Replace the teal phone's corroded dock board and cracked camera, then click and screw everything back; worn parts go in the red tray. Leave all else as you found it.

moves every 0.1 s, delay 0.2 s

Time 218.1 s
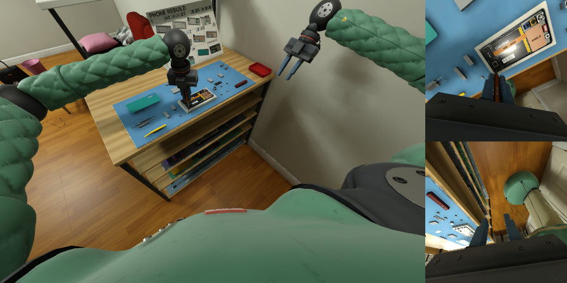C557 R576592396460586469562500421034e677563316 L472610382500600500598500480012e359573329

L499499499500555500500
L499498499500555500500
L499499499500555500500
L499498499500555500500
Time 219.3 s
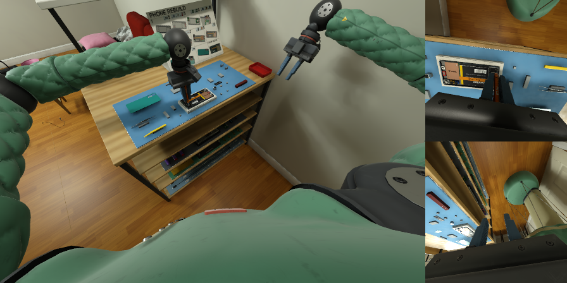C557 R576592396460586469562500421034e677563316 L472610382499600500410499456012e358565329

L499498499500555499500
L499498499501555500500
L500499498500556500500
L500499499500553500500
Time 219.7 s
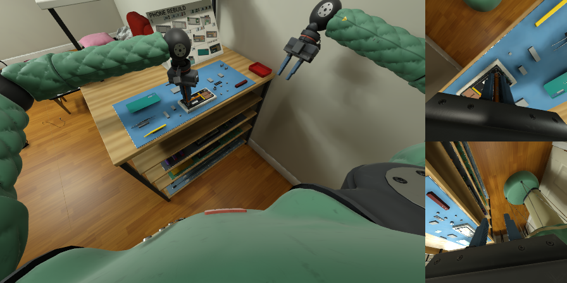C557 R576592396460586469562500421034e677563316 L472610383500600500407500536012e358562329

L499499499500536500500e502497502
L499499499500518499500
L500498499500506499500
L499498498500502500500
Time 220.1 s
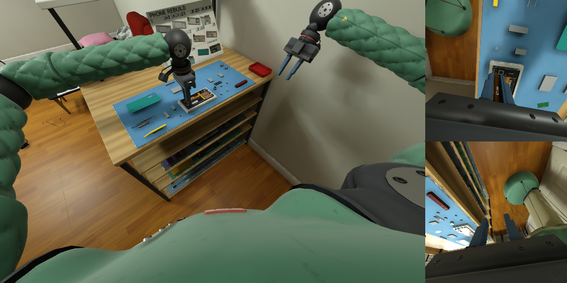C557 R576592396460586469562500421034e677563316 L472610382500600500447500585012e358561329

hold
hold
L500501499500499500500
L500502500500494500500
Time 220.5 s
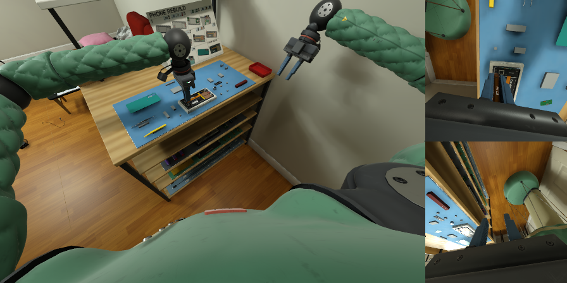C557 R576592396460586469562500421034e677563316 L472610382500600500450500586012e357561329

L500501499500476500500
L499501499501457500500
L499501499501448500500
L499501499500447500500e503505502
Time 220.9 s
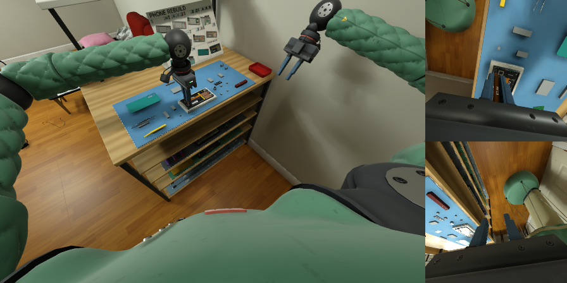C557 R576592396460586469562500421034e677563316 L472611383500600500430500571012e358562330

L499501499500447500500
L499501499500447500500
L499501499500447500500
L499501499501446500500
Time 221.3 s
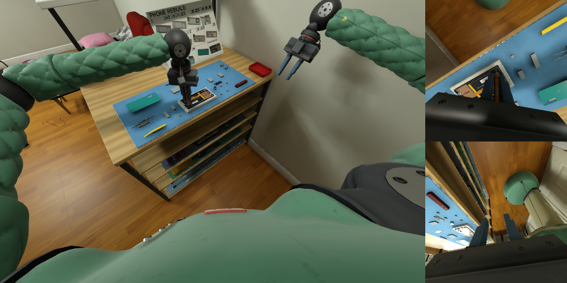C557 R576592396460586469562500421034e677563317 L472610383500600500400500501012e358563329

L499501499501446501500e504507502
L499501499500447500500
L499501499500447500500
L499501498500446500500e504506502
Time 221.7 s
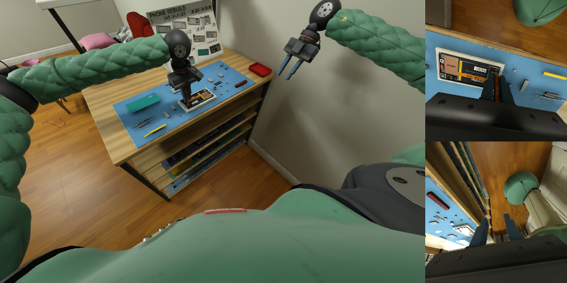C557 R576592396460586469562500421034e677563317 L472611383499600500430500429012e358566329

L500501498500446500500
L500501498500446500500
L500501498500446500500
L499501499500446500500
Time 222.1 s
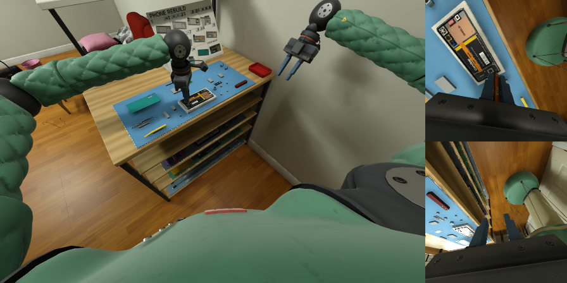C557 R576592396460586469562500421034e677563316 L472611383500600500502500400012e358568329

L499501499500445500500e504506502
L500501499500446501500
L500501498500446501500
L500501498500446500500
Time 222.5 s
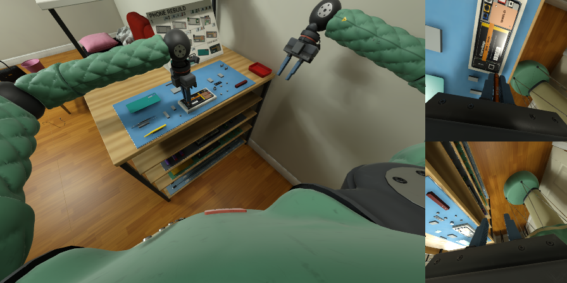C557 R576592396460586469562500421034e677563316 L472611383500600499574500432012e358571329

L499501499500446500500
L499501499500447500500e504509501
L500501498501447500500
L500501498501446501500
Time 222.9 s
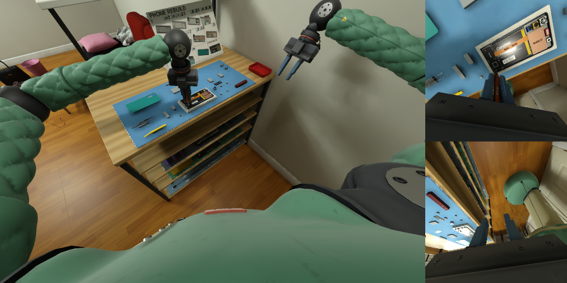C557 R576592396460586469562500421034e677563317 L472611383500600499600500506012e359574329

L500501499500447500500
L500501499500446500500e504510501
L499501499500445500500
L499501499500449500500
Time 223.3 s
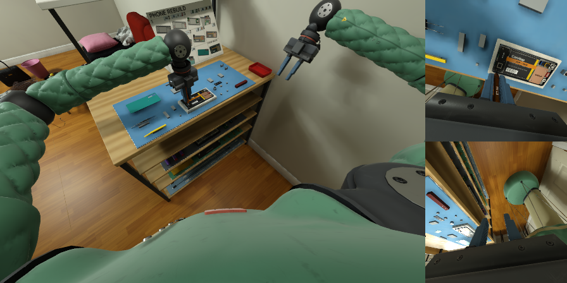C557 R576592396460586469562500421034e677563316 L472611383500600500565500576012e360577329

L499501499500462500500
L499501499500476500500
L499501498500489500500
L500501498500496500500
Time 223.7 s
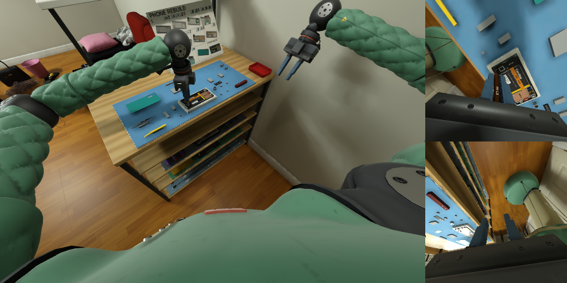C557 R576592396460586469562500421034e677563316 L472611383500600500508500600012e361581328

hold
hold
L499495499e501491503
L500490499500501500500e500480505
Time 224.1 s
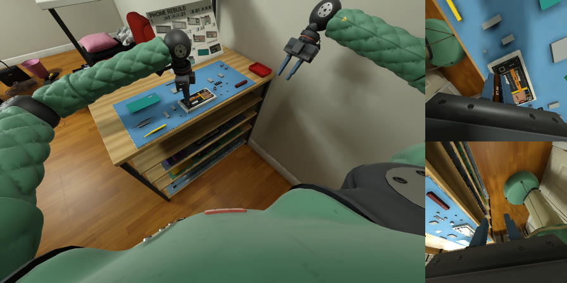C557 R576592396460586469562500421034e677563316 L472611383500600500501500600012e361581328

L502487501500504500500e502476507
L506489503500509500500e505482508
L512493508500518499500
L517497512501527500500
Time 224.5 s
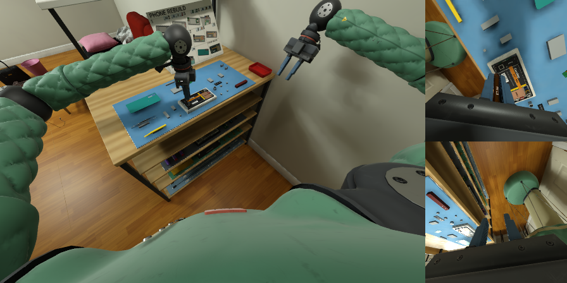C557 R576592396460586469562500421034e677563316 L473607383500600499505501600012e360574330

L522499515501533500500
L525499517500536500500
L525498518500537500500
L525498518501538499500e528494517
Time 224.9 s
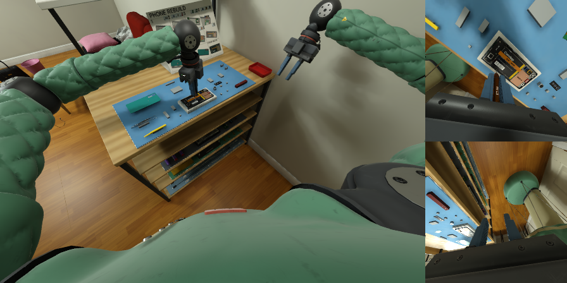C557 R576592396460586469562500421034e677563316 L481607389500600500546500589012e367571335

L525498517501538499500e528494516
L525498517501537500500e530495516
L526498518501538500500e532495516
L525498519500539500500e532495515
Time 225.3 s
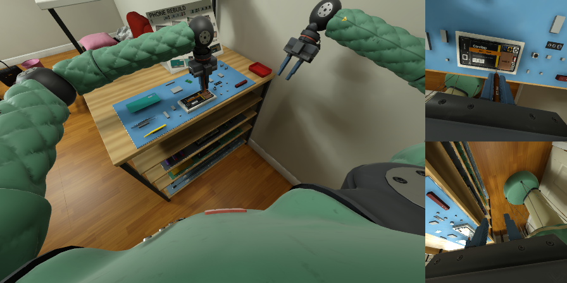C557 R576592396460586469562500421034e677563316 L492607397500600500587500550012e378568342

L525498518500539500500e532495514
L525499517501537499500
L526498518501538499500
L525498518501539500500
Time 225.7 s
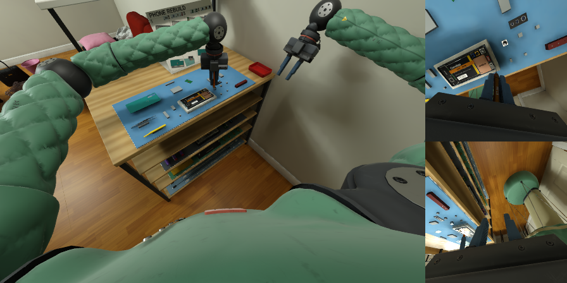C557 R576592396460586469562500421034e677563316 L503606406500600499600500495012e390565348

L525498518501539500500
L525498518500538500500e535493510
L526498518500538500500
L525498518501537500500
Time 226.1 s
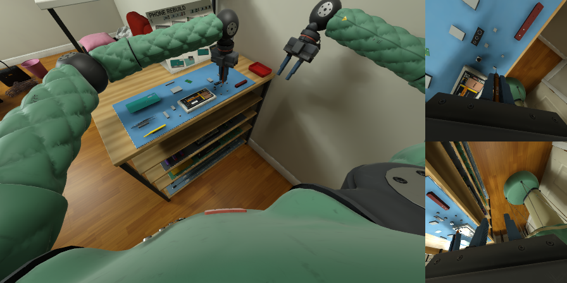C557 R576592396460586469562500421034e677563316 L515606414500600500580500441012e402563352

L525498518501538499500
L526497518501539499500
L525498518501538500500e541494506
L525498517501537500500
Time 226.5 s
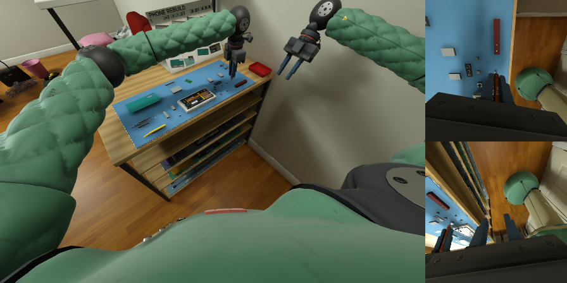C557 R575592396460586469562500421034e676563316 L526606423500600499535499406012e416560356

L522497515501534500500
L518499513501529500500
L514500510501522500500
L510502506500515500500
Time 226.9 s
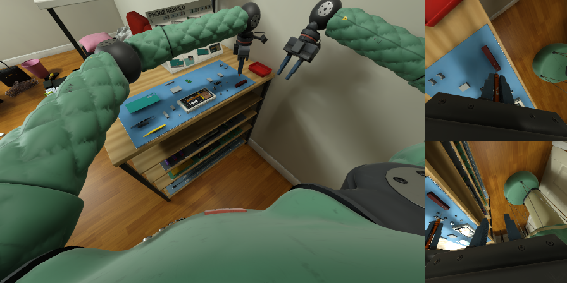C557 R575592396460586469562500421034e676563316 L536606430500600500483500401012e430557357

L505507503500509499500
L502511500
L500509499501501500500e511505500
L500505499
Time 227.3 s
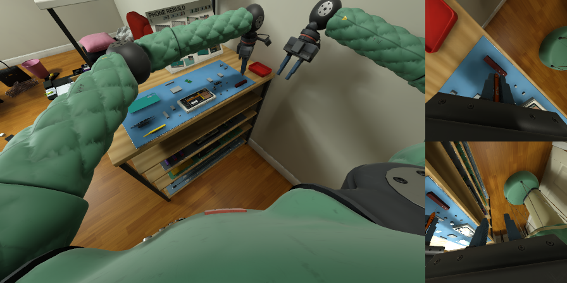C557 R575592396460586469562500421034e676563316 L540609433500600500464500407012e437558358

L500501498500500500500
L499500498
hold
hold
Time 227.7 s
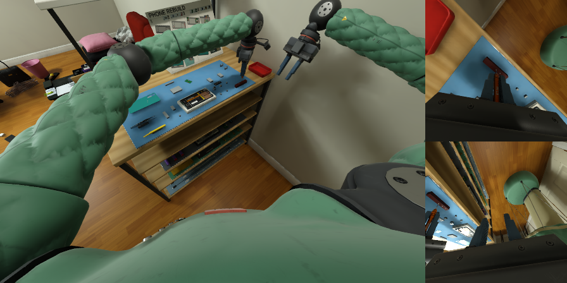C557 R575592396460586469562500421034e676563316 L540612433500600500463500407012e438559358

hold
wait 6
L499499499
hold
L499499498
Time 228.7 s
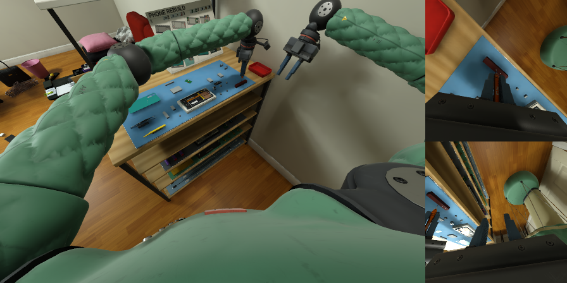C557 R575592396460586469562500421034e676563316 L540612433500600500464500407012e438559358

hold
hold
hold
hold
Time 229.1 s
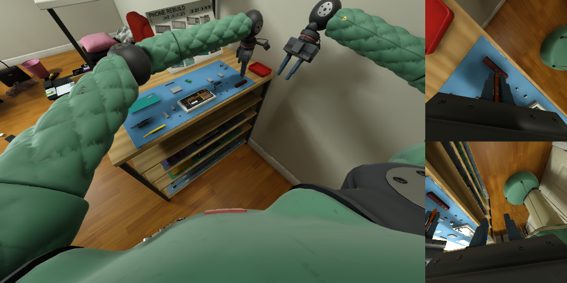C557 R575592396460586469562500421034e676563316 L540612433500600500464500407012e437559358

L499497499
hold
hold
hold
